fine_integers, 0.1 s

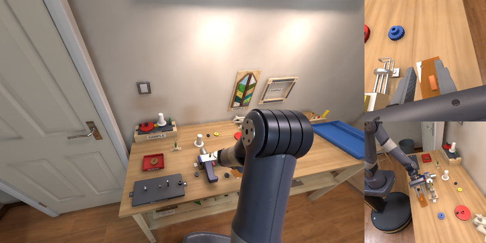R 489 -129 898, 40 -67 -62, -86 -51 0, 32. Base. Camera 27 166 1501, 80 12 -59, 14 -99 0
48880,-12850,89832,21690,-12406,10491,3188,0,0,0

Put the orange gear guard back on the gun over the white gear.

48835,-12936,88112,21769,-12299,10538,3188,-3,-1,-2
